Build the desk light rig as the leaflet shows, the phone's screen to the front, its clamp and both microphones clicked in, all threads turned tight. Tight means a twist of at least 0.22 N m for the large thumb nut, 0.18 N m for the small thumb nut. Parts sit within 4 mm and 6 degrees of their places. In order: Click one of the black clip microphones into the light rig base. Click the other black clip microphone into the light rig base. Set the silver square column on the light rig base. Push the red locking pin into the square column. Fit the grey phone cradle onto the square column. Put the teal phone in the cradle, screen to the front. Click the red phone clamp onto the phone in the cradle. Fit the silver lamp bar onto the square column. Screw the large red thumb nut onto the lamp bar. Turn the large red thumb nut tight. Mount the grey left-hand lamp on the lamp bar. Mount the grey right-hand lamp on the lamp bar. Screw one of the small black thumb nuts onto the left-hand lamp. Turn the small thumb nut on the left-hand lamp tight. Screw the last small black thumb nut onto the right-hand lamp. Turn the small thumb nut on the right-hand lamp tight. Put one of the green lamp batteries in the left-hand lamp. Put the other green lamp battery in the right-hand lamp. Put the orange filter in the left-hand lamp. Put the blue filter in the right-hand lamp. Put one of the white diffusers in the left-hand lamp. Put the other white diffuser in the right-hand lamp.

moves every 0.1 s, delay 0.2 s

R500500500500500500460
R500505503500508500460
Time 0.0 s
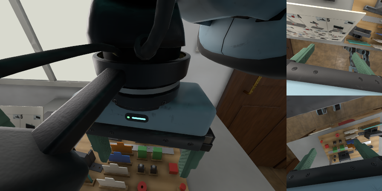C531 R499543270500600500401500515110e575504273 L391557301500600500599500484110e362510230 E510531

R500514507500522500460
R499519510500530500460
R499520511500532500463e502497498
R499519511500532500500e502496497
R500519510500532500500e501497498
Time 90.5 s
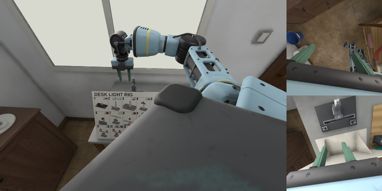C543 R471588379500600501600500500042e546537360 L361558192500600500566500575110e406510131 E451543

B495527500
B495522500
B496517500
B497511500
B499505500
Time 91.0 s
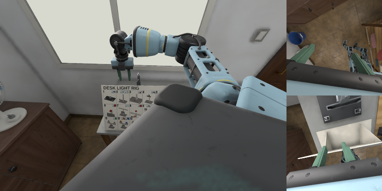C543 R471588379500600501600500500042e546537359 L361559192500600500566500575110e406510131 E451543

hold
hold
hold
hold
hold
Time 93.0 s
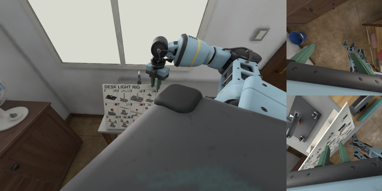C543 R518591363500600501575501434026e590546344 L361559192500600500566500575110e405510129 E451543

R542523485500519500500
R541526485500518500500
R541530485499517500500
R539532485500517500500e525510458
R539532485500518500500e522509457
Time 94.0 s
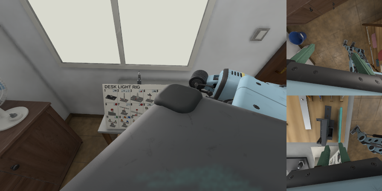C543 R563622347500600500516500401026e622557301 L361558192500600500566500575110e405510130 E451543

R521517492500509500500e503502479
R514511494500506500500e501499489
R509507496500504499500e501494496
R504502499
R501501500
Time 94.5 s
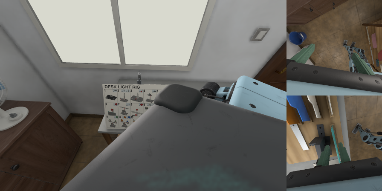C543 R576633342500600500496500400026e625557286 L361558192500600500566500575110e405510129 E451543

hold
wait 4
R499500501
hold
hold
hold
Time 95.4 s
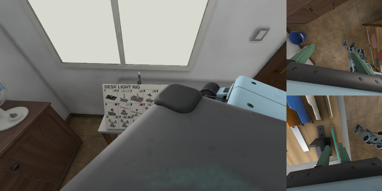C543 R577634342500600500495500400026e625556286 L361558192500600500566500575110e405510129 E451543

R501512498
R501523497499500500500e499498510
R500524498e498493515
R500520499e498496512
R500514499
R500508500
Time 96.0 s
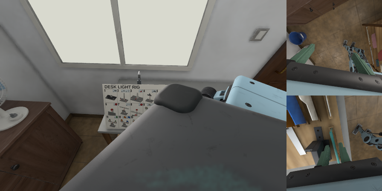C543 R577641341500600499495499400026e625555290 L361558192500600500566500575110e405510129 E451543

hold
R500501501
R500500500500500500474
R500500500
hold
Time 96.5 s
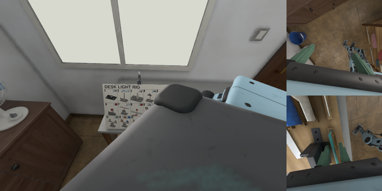C543 R577646341500600499495499400026e625555292 L361558192500600500566500575110e405510129 E451543

hold
hold
hold
R499482500
R498464502
R493455506e502490495
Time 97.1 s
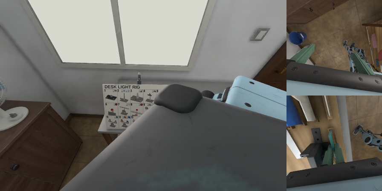C543 R577646341500600499495499400008e625555292 L361558192500600500566500575110e406510129 E451543

R488453510e500495502
R485453513e498496510
R484454515e497496516
R481455517e495497521
R480457518e493498526
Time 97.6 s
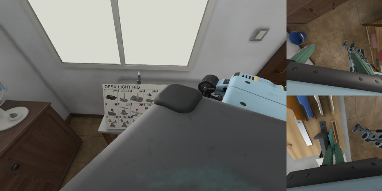C543 R572622345501600499495499400008e625551292 L361559192500600500566500575110e405510130 E451543

R478460520e491498531
R475460522e488498536
R474462523500499500500e484497539
R474463523e482496538
R474463523e479496538
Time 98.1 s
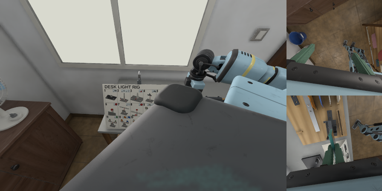C543 R560598355500600499496499400008e620549307 L361558192500600500566500575110e405510130 E451543

R473464523e476496538
R470470526e471495539
R467478529501500500500
R464489531
R463498532501499501500
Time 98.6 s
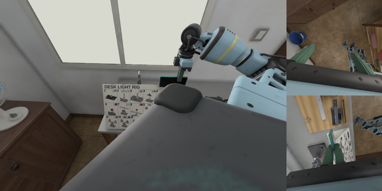C543 R545579368500600499496499400008e607547329 L361558192500600500566500575110e405510130 E451543

R463508532
R464516532
R465521532
R465522531501499500500
R465522530e463500518
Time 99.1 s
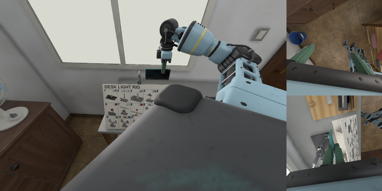C543 R525579385500600499497499400008e588545346 L361558192500600500566500575110e406510129 E451543

R466522530
R466521531
R468524530
R476528523501499500500
R485531514
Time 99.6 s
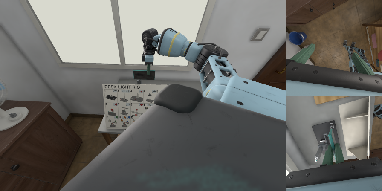C543 R505591402500600499498499400008e566546355 L361558192500600500566500575110e405510129 E451543

R495529506
R500524502501500501500
R501516501
R501510500
R500505500
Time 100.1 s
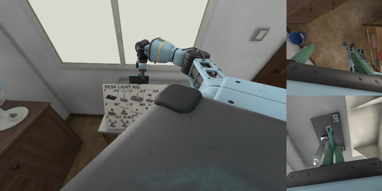C543 R497606409499600500499500400008e555551357 L361558192500600500566500575110e406510129 E451543

hold
hold
hold
R500504505501499500500
R500509509502498499500
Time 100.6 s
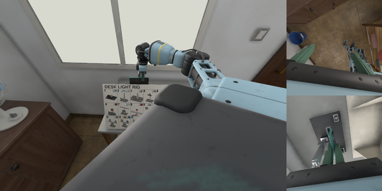C543 R497609409499600500499500400008e555552357 L361558192500600500566500575110e405510129 E451543

R500511507
R500509503
R500507500
R501506500
hold
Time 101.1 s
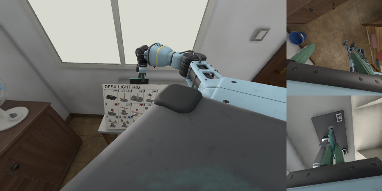C543 R497614412500600502500502400008e553554358 L361558192500600500566500575110e406510129 E451543

hold
R499499500
hold
R500500500
R500505500
R500510500
R500510500
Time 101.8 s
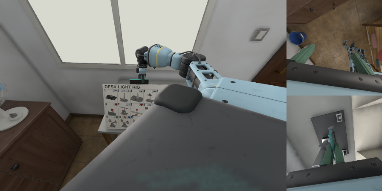C543 R497615412500600502500502400008e553555358 L361558192500600500566500575110e406510129 E451543

R500507500
hold
hold
hold
R501500500500500500513
